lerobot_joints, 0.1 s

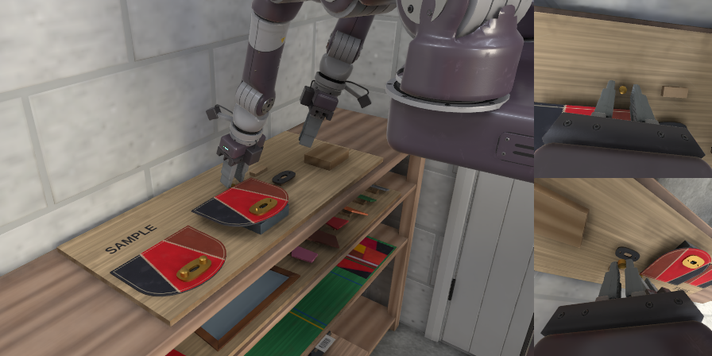R joints 2 12 93 53 -115 -12 81, 431 -161 117, 27 19 -94, -56 83 0, 13. L joints -27 90 -12 80 112 -7 84, 547 -29 41, 35 -5 -94, -16 -99 0, 29. Torso joints 885. Base. Camera -61 722 539, 50 -73 -46, -83 -56 -1
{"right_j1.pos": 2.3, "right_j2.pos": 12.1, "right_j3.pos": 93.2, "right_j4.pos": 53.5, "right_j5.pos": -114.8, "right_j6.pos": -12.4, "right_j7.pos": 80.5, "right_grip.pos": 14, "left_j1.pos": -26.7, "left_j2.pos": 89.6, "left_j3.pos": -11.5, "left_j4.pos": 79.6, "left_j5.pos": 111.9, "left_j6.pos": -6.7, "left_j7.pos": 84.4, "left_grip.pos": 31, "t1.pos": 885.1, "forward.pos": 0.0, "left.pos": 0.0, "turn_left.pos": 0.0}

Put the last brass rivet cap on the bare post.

{"right_j1.pos": 2.3, "right_j2.pos": 12.1, "right_j3.pos": 93.3, "right_j4.pos": 53.4, "right_j5.pos": -114.8, "right_j6.pos": -12.4, "right_j7.pos": 80.5, "right_grip.pos": 0, "left_j1.pos": -26.6, "left_j2.pos": 92.0, "left_j3.pos": -12.0, "left_j4.pos": 76.8, "left_j5.pos": 119.2, "left_j6.pos": -7.0, "left_j7.pos": 77.0, "left_grip.pos": 31, "t1.pos": 885.2, "forward.pos": 0.1, "left.pos": -0.1, "turn_left.pos": 0.0}
